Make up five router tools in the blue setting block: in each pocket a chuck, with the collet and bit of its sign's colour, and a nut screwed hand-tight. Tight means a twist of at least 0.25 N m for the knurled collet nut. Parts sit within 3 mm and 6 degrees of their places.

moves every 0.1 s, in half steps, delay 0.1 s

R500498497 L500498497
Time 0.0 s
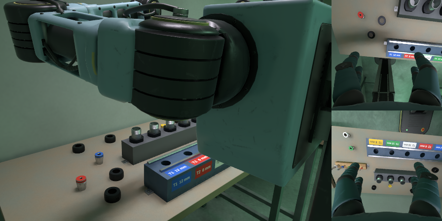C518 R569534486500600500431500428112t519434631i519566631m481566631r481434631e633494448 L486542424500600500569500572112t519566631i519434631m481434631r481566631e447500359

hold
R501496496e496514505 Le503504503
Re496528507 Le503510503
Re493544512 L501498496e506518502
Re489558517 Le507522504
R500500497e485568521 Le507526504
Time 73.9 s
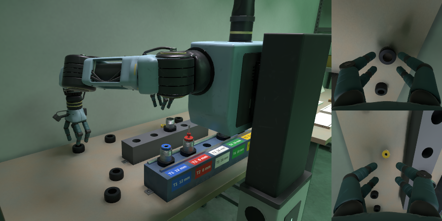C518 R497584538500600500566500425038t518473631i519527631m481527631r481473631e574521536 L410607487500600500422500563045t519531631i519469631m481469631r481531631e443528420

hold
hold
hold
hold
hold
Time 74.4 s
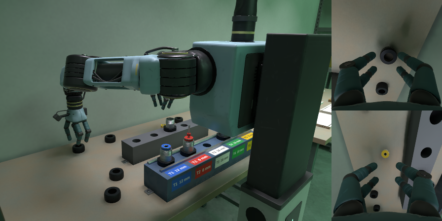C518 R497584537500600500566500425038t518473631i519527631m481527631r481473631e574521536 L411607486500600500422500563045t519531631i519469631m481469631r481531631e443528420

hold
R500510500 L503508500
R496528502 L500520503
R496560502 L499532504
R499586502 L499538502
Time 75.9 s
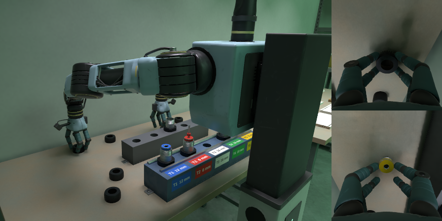C518 R497612538500600500566500425028t518478630i519522630m481521630r481479630e570533534 L410617487500600500423500563029t519524630i519478631m481477631r481523631e446534424

Rm500502503r500499503 Lt499475489i500538478m500539478r500460477
Rt500514496i500482494m500485495r500516495 L501498498t498480492i500532483m500533483r500465482
Rt500526489i500463481m500467481r500534481
Rt500533482i500454468m500459468r500541468
Rt500531483m500469475r500530475
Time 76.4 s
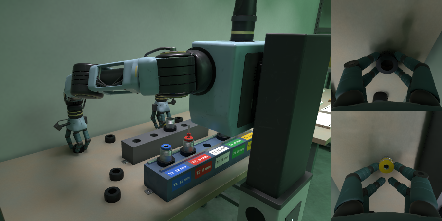C518 R497612538500600500565500424025t518479630i519520631m481506627r481494627e570534534 L410617487500600500423500563028t520523629i519478630m481478630r481523630e446534424

Rt500532484i500454467m500469476r500530476
Rt500531484
hold
hold
hold
R503496497
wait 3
R503478500 L504478498
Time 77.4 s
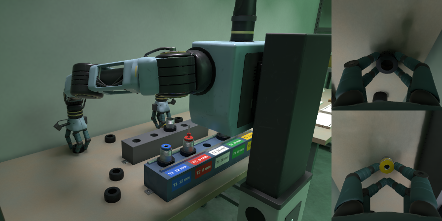C518 R497612537500600500565500424023t518480629i519520631m481505626r481495626e570534534 L410617487500600500423500563028t519523629i519479630m481478630r481523630e446534424

R503454500 L504456498500498500500
R505424497 L505426497500490500500
R512400489 L511404493500478500500
R524384473 L519384490502470501500t499478491i501535481m501536481r501463480
R541376459e543444517 L531372484500466500500t499475489i501539477m501540477r501459476
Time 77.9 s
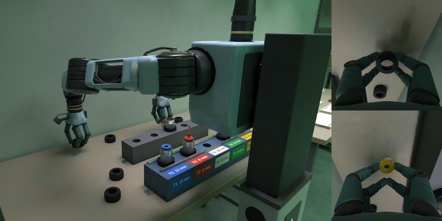C518 R497603537500600500565500424023t518480629i519520631m481505626r481495626e572530535 L410609487500600500420500560028t519523629i519479630m481478630r481523630e444529421

R559384440 L547370477500464500500t499472487i501542473m501543473r501456472
R575398424 L563374471500464500500t499471486i501544471m501545470r501454470
R589420410e571462511 L582384464500464500500
R600438401e573468508 L594396458498464499500
R605456397 L606412453500464497500
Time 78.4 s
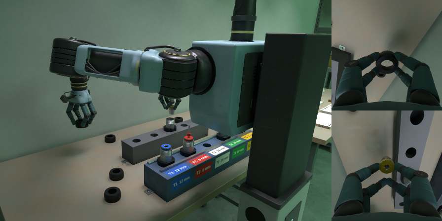C518 R509581525499600501565501424023t518480629i519520631m481505626r481495626e587519539 L421583482499600501407499538027t520522629i519479630m481478630r481523630e439514407

R603468396 L614426449500464497500e499458442
R596482405 L622440445498462499500
R583490418 L627452443498462499500
R562496437 L631464442498462499500
R544498456t500530485i500453466 L632472440500464497500
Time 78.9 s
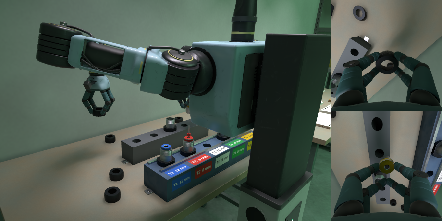C518 R526576508499600501565501424023t518480629i519520631m481505626r481495626e596517539 L440571474499600501401499516026t520521629i519479630m481478630r481523630e439508397

L631480442500464497500
L627484443500464497500
R505498494 L614490449498464499500e505482491
L597494458498464499500e504482498
L573496467498464496500e505486504
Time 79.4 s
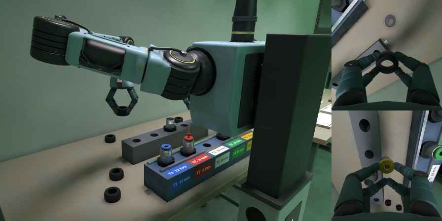C518 R531576503500600500565500424023t518480629i519520631m481505626r481495626e599517539 L464567463499600501400499492026t520521629i519479630m481478630r481523630e440505391

L550498477500464497500e503490503
L530498486500474497500
hold
Lt498473488i501543471m501545470r501454470
Li501543471m501545470r501454470
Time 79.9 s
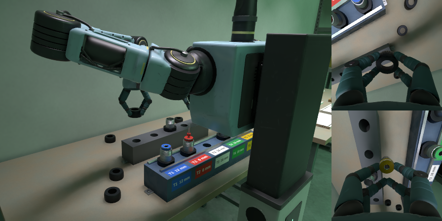C518 R531576503500600500565500424023t518480629i519520631m481505626r481495626e599517539 L474566459499600500404499472026t520521629i519479630m481478630r481523630e440503391

Li501543471m501545470r501454470
Li501543471m501545470r501454470
Li501543471m501545470r501454470
Li501543471m501545470r501454470
Li502543471m502545470r502454470
R501500498 L500500497i502543471m502545470r502454470
Li502543471m502545470r502454470
Li502543471m502545470r502454470
Li502543471m502545470r502454470
Ri500453465 Li502543471m502545470r502454470
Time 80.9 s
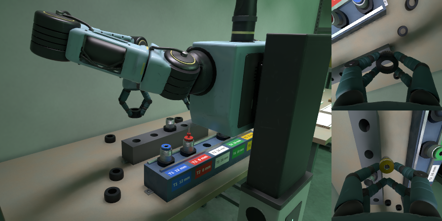C518 R531576503500600500565500424023t518480629i519520631m481505626r481495626e598517539 L474567459500600500404500472026t520521629i519479630m481478630r481523630e440503391

Li502543471m502545470r502454470
Li502543471m502545470r502454470
Li502543471m502545470r502454470 B497498500
Li502543470m502545469r502454469 B489491500
Li502543470m502545469r502454469 B478481500
Li502543470m502545469r502454469 B467472500
Li502543470m502545469r502454469 B458465500
Li502543470m502545469r502454469 B453461500
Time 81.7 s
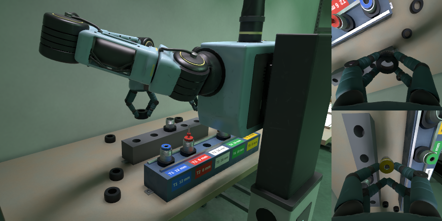C518 R540576501501600500565500424023t518480629i519520631m481505626r481495626e609517537 L483567457500600500404500472026t520522629i519479630m481478630r481523630e450503389

Li502543470m502545469r502454469 B452460501
Li502543470m502545469r502454469 B455462501
R496500499 Li502543470m502545469r502454469 B460467500
Li502543470m502545469r502454469 B469474500
Li502543470m502545469r502454469 B480484500
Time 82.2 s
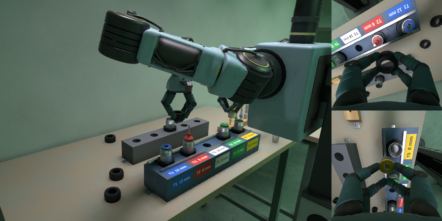C518 R571576496500600500565500424023t518480629i519520631m481505626r481495626e638517533 L514566452500600500404500472026t520522629i519479630m481478630r481523630e480503384

Lt497473488i502543470m502545469r502454469 B492493500
Li502543470m502545469r502454469
Rt501530486i499453464 Li502543470m502545469r502454469
Li503543471m502545469r502454469
Lt498473488i503543471m503545469r503454469
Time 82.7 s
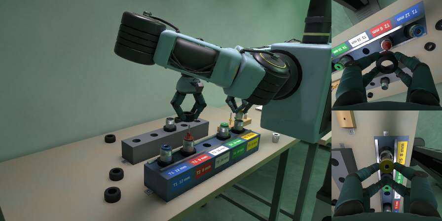C518 R577576495500600500565500424023t518480629i519520631m481505626r481495626e644517532 L520567451500600500404500472026t519522629i519479630m481478630r481523630e486503383

Li503543471m503545469r503454469
Li503543471m503545469r503454469
Li503543471m503545469r503454469
Li503543471m503545469r503454469
Li503543471m503545469r503454469
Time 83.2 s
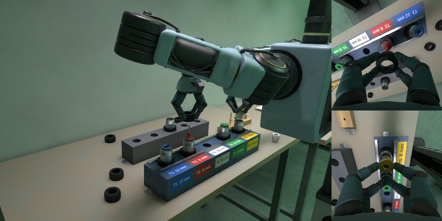C518 R578576495500600500565500424024t519480630i519520630m481505626r481495626e645517532 L521567451500600500404500472026t520522629i519479630m481478630r481523630e486503383

Li503543471m503545469r503454469
Li503543471m503545469r503454469
Li503543471m503545470r503454469
Li503543471m503545470r503454469
R500504500 L505502488500494500500i503543471m503545469r503454469
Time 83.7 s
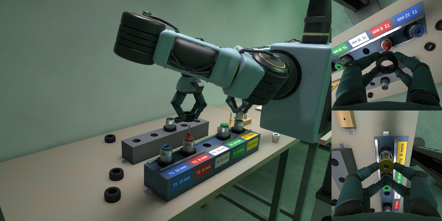C518 R577576495500600500565500424024t519480630i519520630m481505626r481495626e644517532 L520567451500600500404500472026t520522629i519479630m481478630r481523630e486503383

R502512501 L511506470500484500500i503543471m503545469r503454469
R502526501 L514520465500474500500i503543471m503545469r503454469
R503538500 L512536473500468500500t498473489i503543471m503545469r503454469
R503542500 L507556485500464500500i503543471m503545469r503454469
R503540500 L504570495500464500500i503543471m503545470r503454469
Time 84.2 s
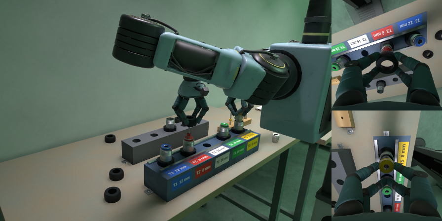C518 R577580496500600500565500424024t519480630i519520630m481505626r481495626e644519532 L522570447500600500409500459026t520522629i519479630m481478630r481523630e486504380

R501532498 L503574497500464500500t498473488i503543471m503545469r503454469
R501522498 L501568498500464500500i503543471m503545469r503454469
R503514497 L503552497500472500500i503543471m503545469r503454469
L503536497500482500500i503543471m503545469r503454469
L503520497i503543471m503545469r503454469
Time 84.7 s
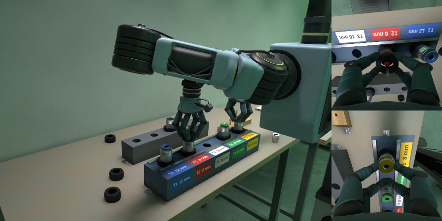C518 R577586496500600500565500424024t519480630i519519630m481505626r481495626e644522532 L522583447500600500420500440026t520522630i519479630m481478630r481523630e485509383

L501510498i503543471m503545469r503454469
Li503543471m503545469r503454469
Li503543471m503545469r503454469
Li503543471m503545469r503454469
Li503543471m503545469r503454469
Rt499530486i501455467m500471477r500529477 Li503543471m503545469r503454469
Rt499515495i501475488m500484491r500515491 L501502498500528500500i503543470m503545469r503454468e502494504
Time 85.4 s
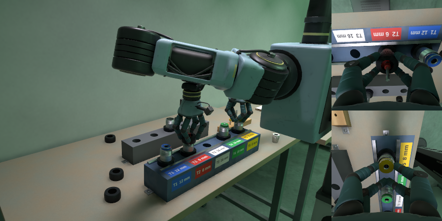C518 R578586496500600500565500424024t519479630i519519630m481505626r481495626e644522532 L522585447500600500422500438026t520522630i519480630m481478630r481523630e485510383

R500498500t500499500i500501500m500501500r500499500 L501502498500572500500i503543471m503545469r503454468
Rt501498500i500502500m500502500r500498500 L501502498500614500500i503543470m503545469r503454468
R500496500t501496500i500504500m500504500r500496500 L501502498500640500500i503543471m503545469r503454468
Rt500495500i500505500m500512502r500488502 L501502498500650500500i503543471m503545469r503454468e500502503
R501494498t499494500i500505500m500515503r500486503 L500502500500654500500i503543471m503545469r503454468
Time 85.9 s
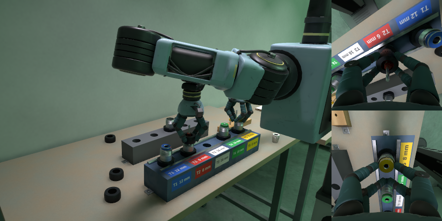C518 R577586496500600500565500424031t520476630i519523631m481508627r481492626e644522532 L522585447500600500401500489026t520522630i519480630m481478630r481523630e485510383

R501482498t499498501i500502501m500514504r500486504 L502502501500656500500i503543471m503545469r503454468
R501464498m500507503r500493503 L502502501500656500500i503543471m503545469r503454468e500498503
R505460519t500511501i500496501m500499502r500501502 L502502501500656500500i503543470m503545469r503454468
R509470552t500510500i500495500m500497501r500503501 L503502500500656500500i503543470m503545469r503454468
R515486590t500506500i500494500m500496501r500504501 L503502500500656500500i503543470m503545469r503454468
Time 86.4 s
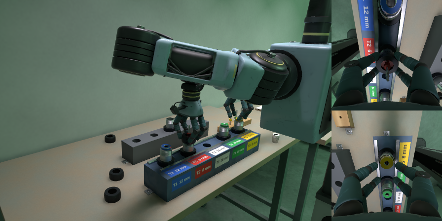C518 R577581497500600500565500424031t519477631i519525631m481521631r481479631e645520532 L522585447500600500439500579026t520522630i519479630m481478630r481523630e485510383

R517496618t500503500i500494500m500498500r500502500 L503502500500656500500i503543471m503545469r503454468e500500503
R520500633t500504499i500494499m500495499r500505499 L504502501500656500500i503543471m503545469r503454468
R521502639t500510497i500488496m500487496r500512496 L504502501500656500500i504543470m503545469r503454468
R521506641t499500500i500499500m500499500r500501500e538500492 L504502501500656500500i504543470m503545469r503454468e499502504
R523512643t500497501m500503501r500497501e526498493 L504502498500656500500i504543470m504545469r503454468
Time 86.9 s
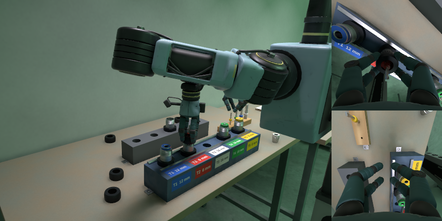C518 R580580522500600499565499424010t519487630i519513629m481511629r481488629e657521530 L522585447500600500545500589026t520522630i519479630m481478630r481523630e484510383

R522520640 L504502498500656500500i504543470m504545469r503454468
R522528634 L504502498500656500500i504543470m504545469r504454468e499502502
R520538617503498500500 L504502498500656500500i504543470m504545469r504454468
R516546594 L504502498500656500500i504543470m504545469r504454468
R512548564 L505502497500656500500i504543470m504545469r504454468e499500502
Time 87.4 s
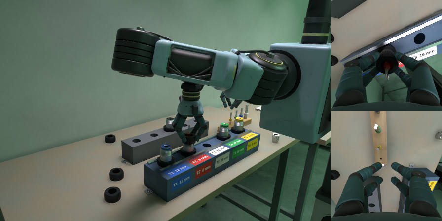C518 R584585545500600499566499425019t519482631i519517631m481517631r481483631e659521530 L522585447500600500598500518026t520522630i519479630m481478630r481523630e484511383

R506542536 L505502497500656500500i504543470m504545469r504454468
R504530517 L504502495500656500500i504543470m504545469r504454468
L504502495500656500500i504543470m504545469r504454468e500500503
L504502495498656499500i504543470m504545469r504454468
L504502495498656499500i504543470m504545469r504454468
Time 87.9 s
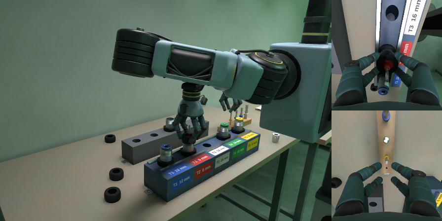C518 R585592552500600500566500425019t519482631i519517631m481517631r481483631e657523530 L522585447500600500558500419026t520522630i519479630m481478630r481523630e484511383

L503502497498656499500i504543470m504545469r504454468e499500502
R500498497 L501502496500654500500t498474489i504543471m504545469r504454468
L501502496500626500500i504543471m504545469r504454468
L501502496500582500500i504543471m504545469r504454468
Li504543471m504545469r504454468
